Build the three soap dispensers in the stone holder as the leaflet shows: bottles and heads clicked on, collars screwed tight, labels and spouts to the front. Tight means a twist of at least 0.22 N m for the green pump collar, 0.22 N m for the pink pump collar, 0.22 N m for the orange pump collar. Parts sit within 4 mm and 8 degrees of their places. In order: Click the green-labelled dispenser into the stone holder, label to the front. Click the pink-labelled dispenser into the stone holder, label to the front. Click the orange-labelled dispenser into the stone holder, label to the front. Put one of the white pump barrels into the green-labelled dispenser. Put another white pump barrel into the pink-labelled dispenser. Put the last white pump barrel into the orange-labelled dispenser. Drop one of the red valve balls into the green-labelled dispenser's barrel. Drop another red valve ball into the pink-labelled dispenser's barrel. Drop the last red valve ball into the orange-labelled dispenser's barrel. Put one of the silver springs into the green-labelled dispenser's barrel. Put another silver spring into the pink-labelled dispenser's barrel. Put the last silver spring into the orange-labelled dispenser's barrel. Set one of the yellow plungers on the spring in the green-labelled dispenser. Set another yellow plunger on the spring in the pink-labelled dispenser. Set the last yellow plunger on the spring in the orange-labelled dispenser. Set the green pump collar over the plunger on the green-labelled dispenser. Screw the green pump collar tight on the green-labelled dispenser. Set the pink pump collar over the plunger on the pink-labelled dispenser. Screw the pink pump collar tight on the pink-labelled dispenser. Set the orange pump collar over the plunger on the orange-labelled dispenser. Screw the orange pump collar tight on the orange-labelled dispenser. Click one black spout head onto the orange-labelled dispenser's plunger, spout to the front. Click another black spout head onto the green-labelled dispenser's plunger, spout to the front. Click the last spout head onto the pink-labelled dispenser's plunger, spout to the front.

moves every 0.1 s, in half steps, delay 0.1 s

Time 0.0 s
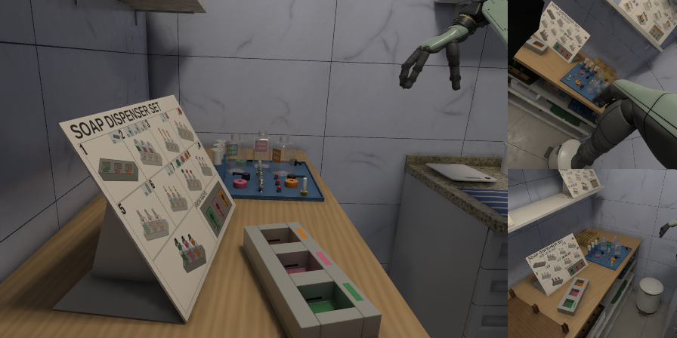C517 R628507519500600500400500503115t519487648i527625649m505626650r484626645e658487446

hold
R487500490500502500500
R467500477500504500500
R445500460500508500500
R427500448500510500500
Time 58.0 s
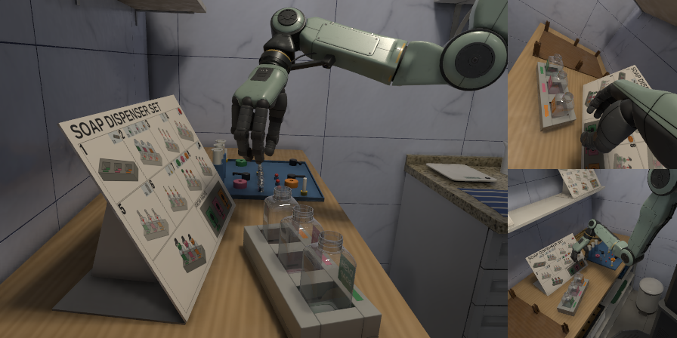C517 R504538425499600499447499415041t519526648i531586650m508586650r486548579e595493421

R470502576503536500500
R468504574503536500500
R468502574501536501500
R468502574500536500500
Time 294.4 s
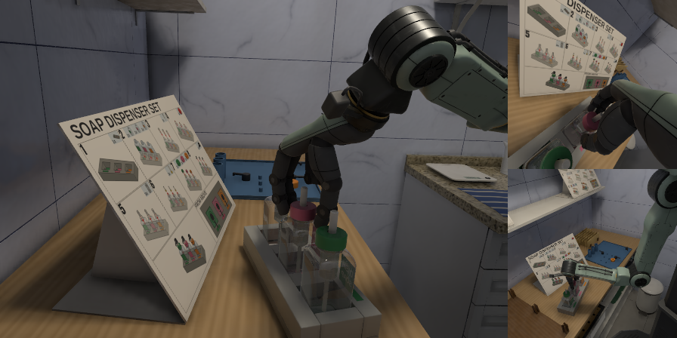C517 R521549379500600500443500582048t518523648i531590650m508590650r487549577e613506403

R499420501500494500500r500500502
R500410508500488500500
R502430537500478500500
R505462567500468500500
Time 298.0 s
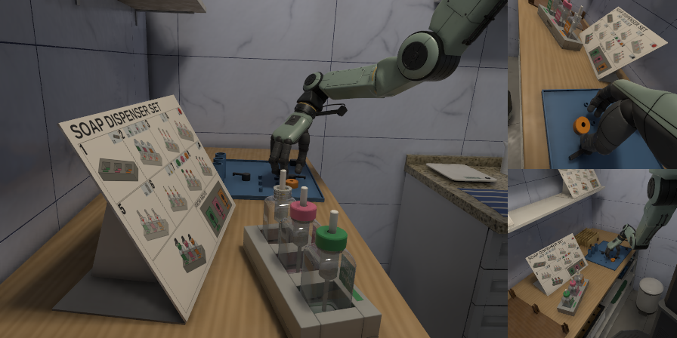C517 R529570500500600500428500431048t519523648i531590650m508590650r486549580e593491456

R501508499
R506522495t501499500
R507528493t501503500i500497500m500497500
R504526496t500506500i500494500m500495500
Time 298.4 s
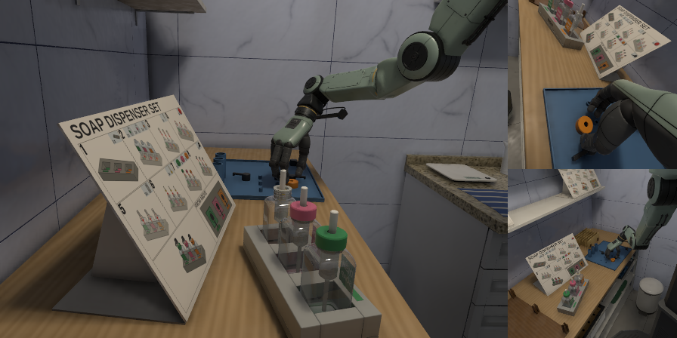C517 R530573500500600500427500431048t519522648i531590650m508590650r486549580e593491456

R501518499t500509500i500496500
Rt500503500i500496500m500495500
Rt500502500i500496500m500495500
Rt500502500
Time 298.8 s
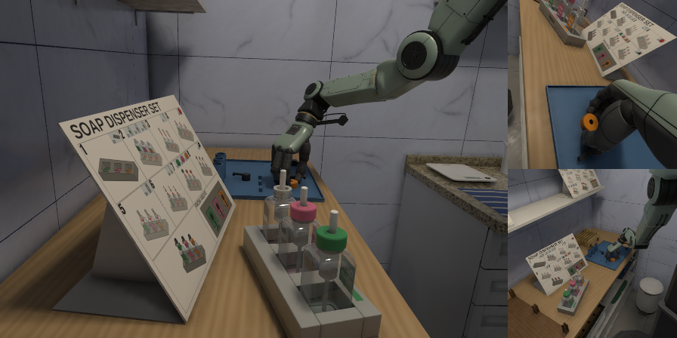C517 R530576499500600500427500431036t519529648i531584650m508584650r486549580e593490456

Rt500500501i500501500m500501500
Rt501504500i499500500m500500499r500500498
Rt501508498i499498499m500497498r500500496
Rt501508498i499497499m500496499
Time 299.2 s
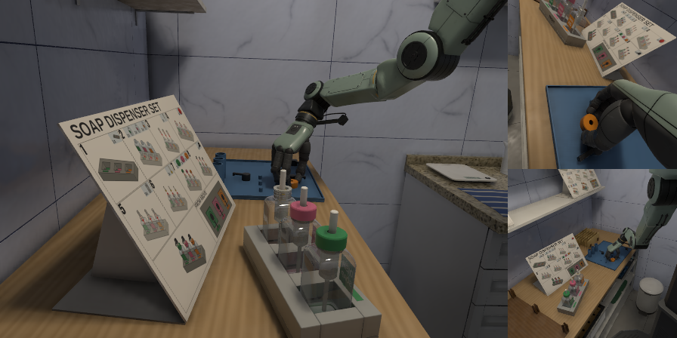C517 R530576499500600501427500431035t520529649i531583650m508583649r486549579e593490456

Rt500509498i500495499m500494499r500500496
R501482499r500500497
R499456496500498500500m500495499r500500497
R495442474500494500500r500501497
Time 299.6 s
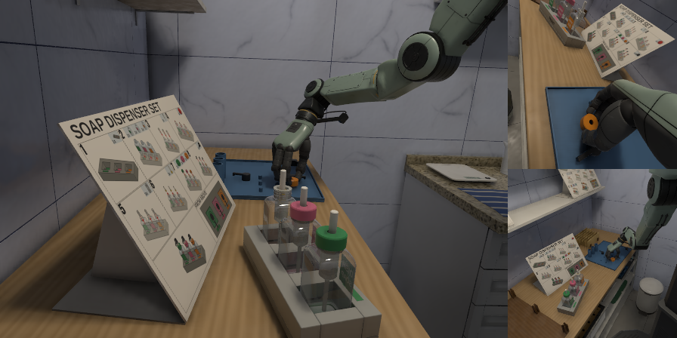C517 R530574499500600501428501431032t519530648i531582649m508582650r487549574e593491456

R487442443500490500500r500501497
R484448419499486499500
R480454406497484500500r500501497
R479460402497484500500
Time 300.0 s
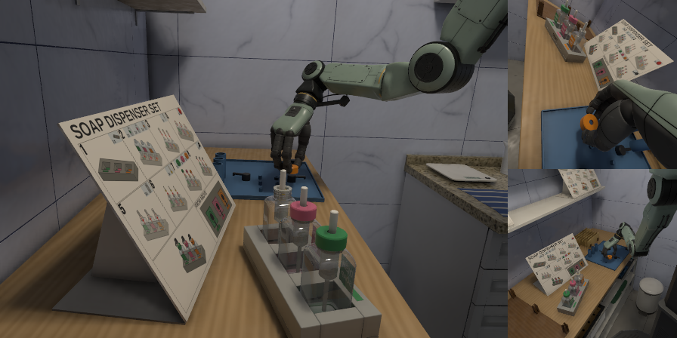C517 R527561486500600501434501425032t519530648i531582649m508582650r487550570e596496446

R480460400499484499500
R480460400499484499500r500501499
R479460402499486501500
R477460400499486501500
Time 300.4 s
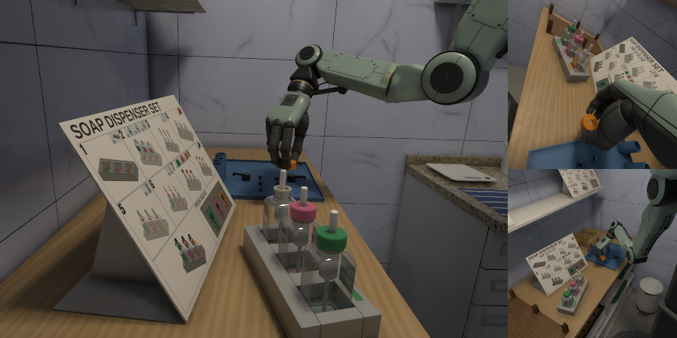C517 R523552465500600501443501418032t519530648i531582649m508582650r486551568e598501435

R480460400497484500500
R479460402497484500500
R479460402497484500500
R479458402497484500500
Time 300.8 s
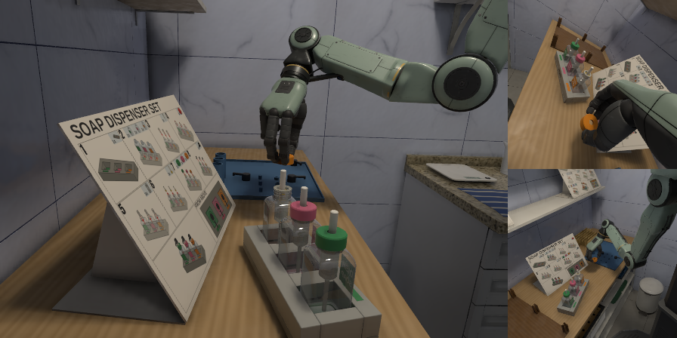C517 R518543443500600501453501412032t519530648i531582649m508582650r486551568e599503427

R479460402497484500500
R479460402497484500500
R479458402499486499500
R480460403499486501500
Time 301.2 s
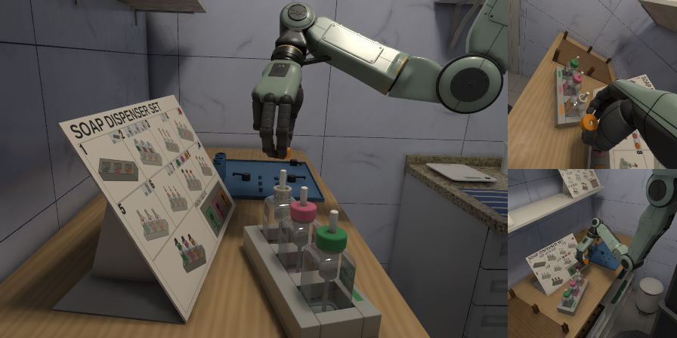C517 R514534422500600501463501407032t519530648i531582649m508582650r486551568e596503421

R480464406499486501500
R484484425497488500500
R489512456497492500500
R495526483
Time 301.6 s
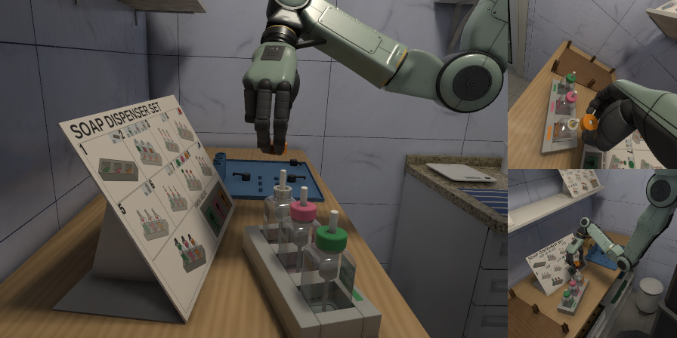C517 R510529404500600501473501404032t519530648i531582649m508582650r486551568e592502417

hold
hold
R500500500
hold
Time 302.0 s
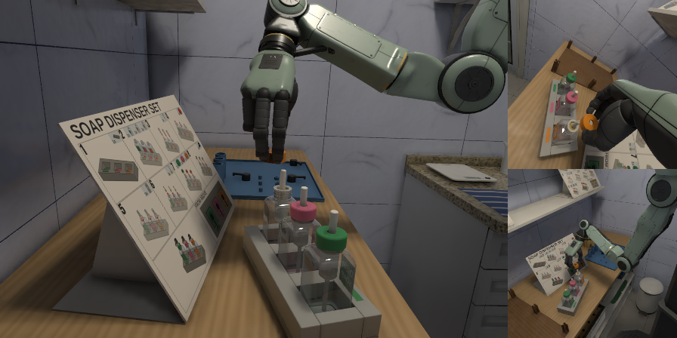C517 R510532403500600500473500404032t519530648i531582649m508582650r486551568e592502416

hold
R506502500491500503500
R513506502483500505500
R518512505474500508500
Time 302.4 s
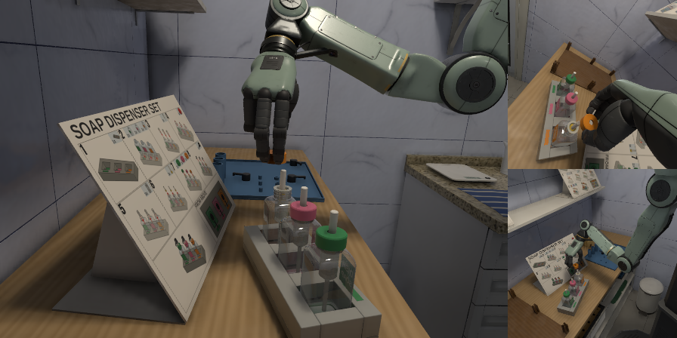C517 R511532402499600496473496404032t519530648i531582649m508582650r486551568e593502416

R521514505470500509500
R518520505470502509500
R511520506471502511500
R507518504477500508500t502509499
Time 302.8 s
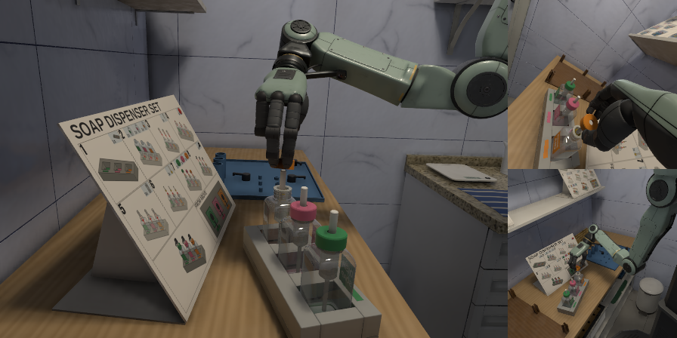C517 R514536402492596474473473407032t519530648i531582649m508582650r486551568e600504418

R501514504486500505500
R500514500493500501500
R500512497
R500508494
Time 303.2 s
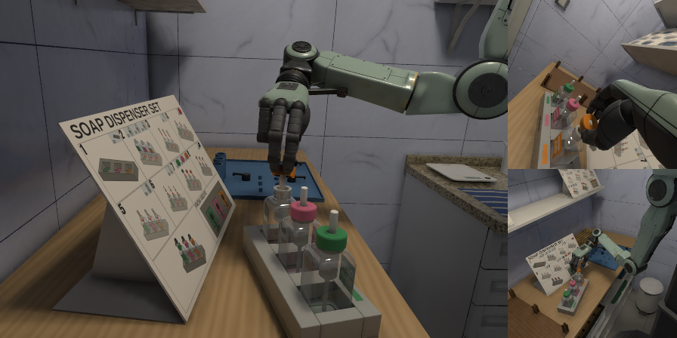C517 R514539402489593465475463411032t520531649i531582649m508582650r486551568e602505418

R497504491503500500500
R496502490514500498500
R497500491526500492500
R499500493531500490500
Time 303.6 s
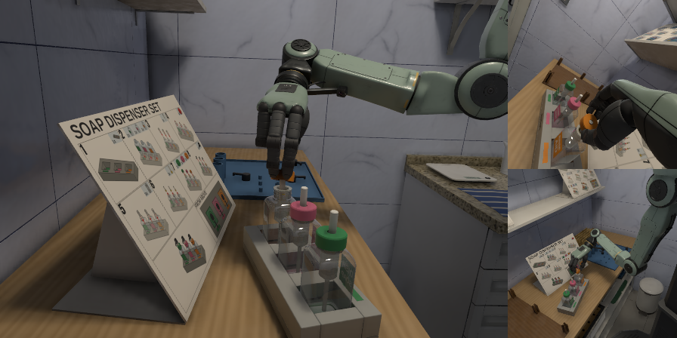C517 R514540401490595472474470408032t520531649i531582649m508582650r486551568e602505417

R499502496533500491500
R500502497533500491500t500509498
R500502497530500491500
R499500499518500496500
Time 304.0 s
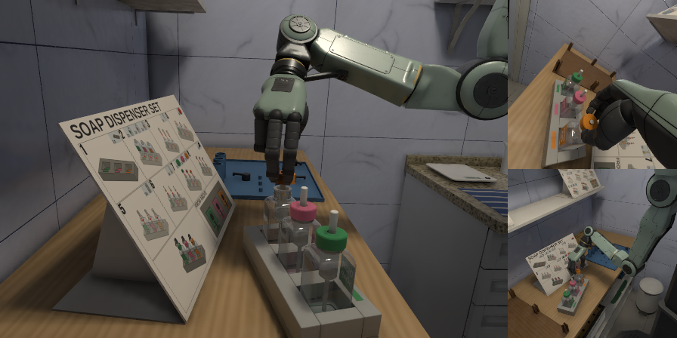C517 R514541401498600496473495404032t520531649i531582649m508582650r486551568e601504415

hold
hold
R501510501
R501520501
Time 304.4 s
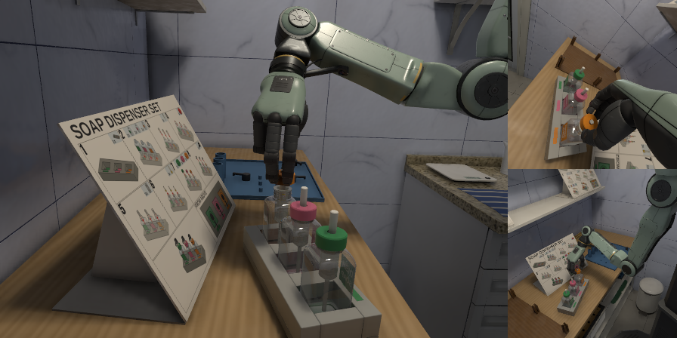C517 R514541401498600501473501404032t520531649i531582649m508582650r486551568e600504414

R500522500
R500518500
R501510501
hold
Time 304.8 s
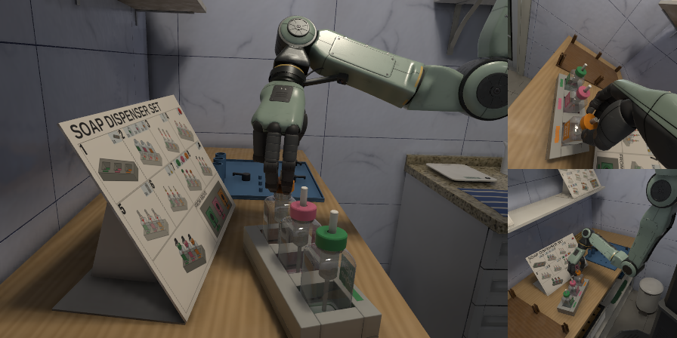C517 R514545401498600501473501404032t520531648i531582649m508582650r486551568e601504414

hold
R501506501500512500500
R501506501500526500500
R503506500500542500500
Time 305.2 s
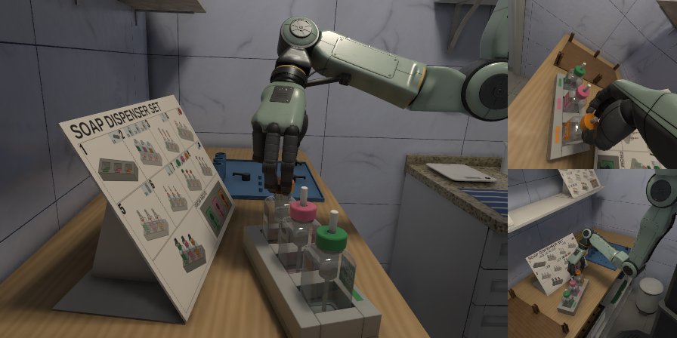C517 R514545401499600501467501406032t520531648i531582649m508582650r486551568e602505414

R501502499500554500500
R503502497500560500500
R501502499500560500500
R501502499500560500500
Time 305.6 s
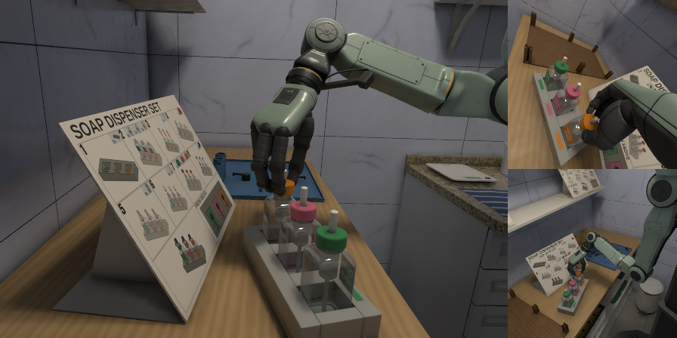C517 R515545401499600501432501426032t519531648i531582649m508582650r486551568e612506412

R501502499500560500500
R501502499500560500500
R503502497500560500500
R503502497501560499500
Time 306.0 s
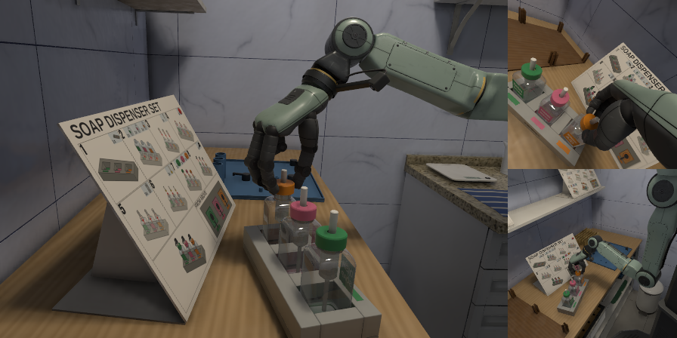C517 R515545401500600501407501463032t519531648i531582649m508582650r486551568e623507409

R500502497501558499500
R500502497500558500500
R503502497501558501500
R503502497501558499500
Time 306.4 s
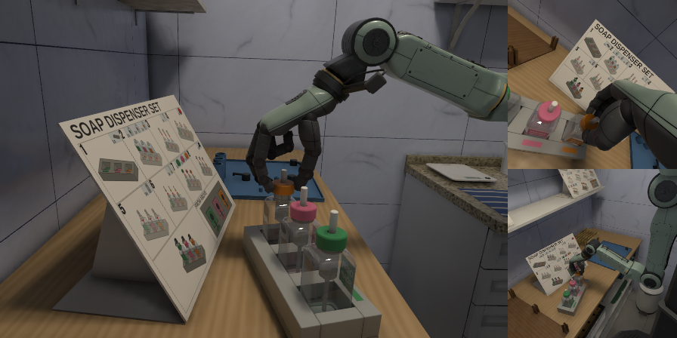C517 R515545401501600501400501507032t519531648i531582649m508582649r486551568e628507410

R500502497501558499500
R500502497500560500500
R500502497500560500500
R500502497500560497500
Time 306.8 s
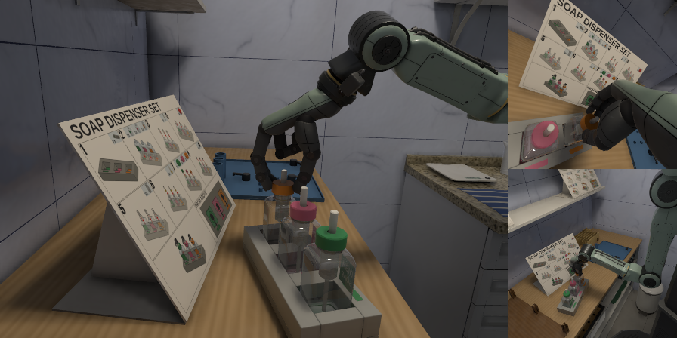C517 R515545401500600501413500549032t519531648i531582649m508582650r486551568e625507410

R500502497500560497500
R499502499501560499500
R499502499501560499500
R500502497499562499500
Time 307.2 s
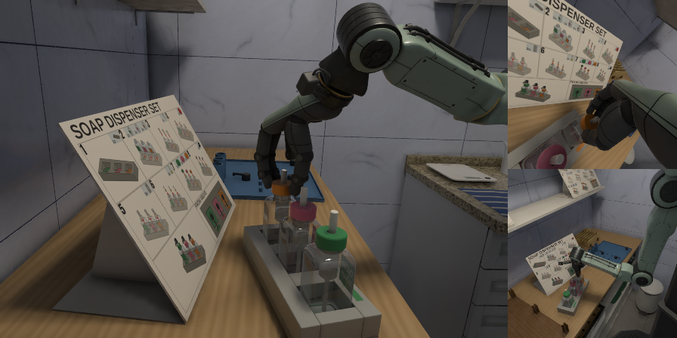C517 R514546401500600501443500582032t519531648i531582649m508582650r486551568e616507407

R500502497499560499500t502507498i499497500m500496499
R499502499500550497500t501503500i500499500m500498500
R499500499500538497500t500499500i500500499m500501500
R500500500500522497500i500501500
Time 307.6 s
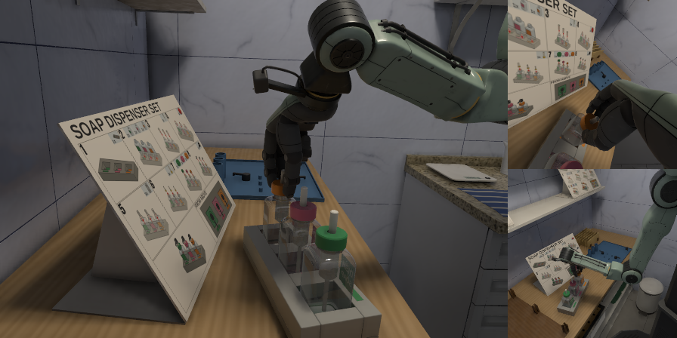C517 R514546401501600500479500598033t519530649i531583650m508583650r486551568e604505402

Rt500499500i500501500m500501500
R500500500i500501500m500501500
Rt500498500i500502500m500502500
Rt500494500i500506500m500506500r500499502
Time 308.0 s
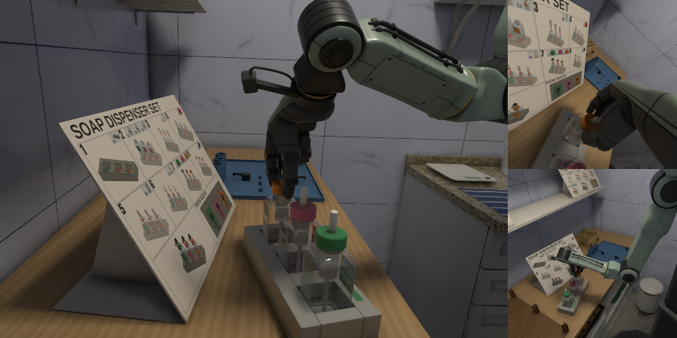C517 R514546400502600500486500599036t519529649i531584649m508585650r486551568e601504401

Rm500505500r500498506
R500500500500498500500t501495500r500497508
R501500501500484503500t501498500r500498508
R501500504500464503500
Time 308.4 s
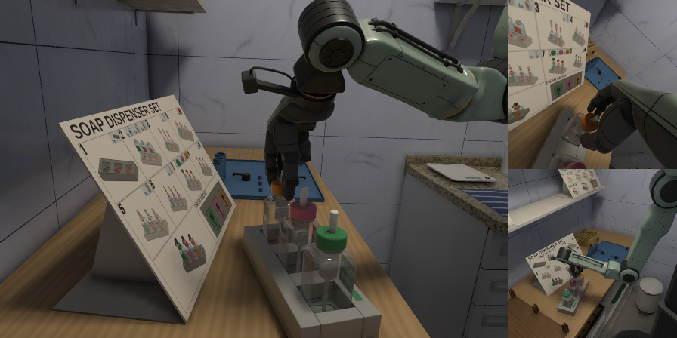C517 R514546400501600500483500599047t519523649i531590650m508590650r487549575e601504401

R503500503500442503500r500500503
R501500501499428501500r500500502
R500500500499422501500
R500500500500422503500
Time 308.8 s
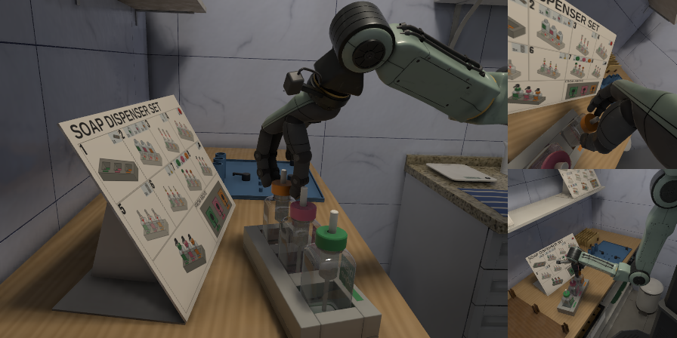C517 R514546401501600500442501581048t519523649i531590650m508590650r487548579e613506406

R500502500500428503500
R500500500499432501500
R500500500499436501500
R501500501499440501500
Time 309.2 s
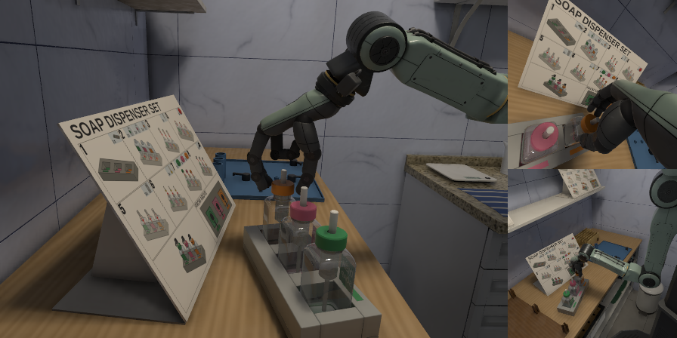C517 R514546401501600500408501539048t519523649i531590650m508590650r487548580e625507410

R500500500499442501500
R500500500499442501500
R500500500500444500500
R500500500500444500500
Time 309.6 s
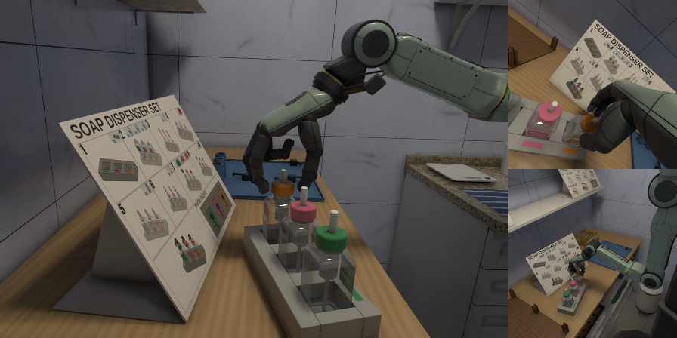C517 R514546401500600500400500496048t519523649i531590650m508590650r487548580e628507410

R500500500499442501500
R501500501500440500500
R499500501500438500500
R499500501500434500500
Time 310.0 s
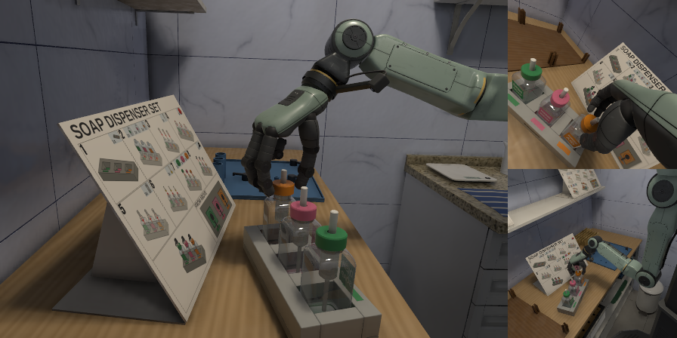C517 R514546401500600500412500453048t519523649i531590650m508590650r487548580e623507409

R500500500500428500500
R500500500499424499500
R500500500500422497500t500501500m500499500
R499500501501434499500t500505500i499496500m500495500
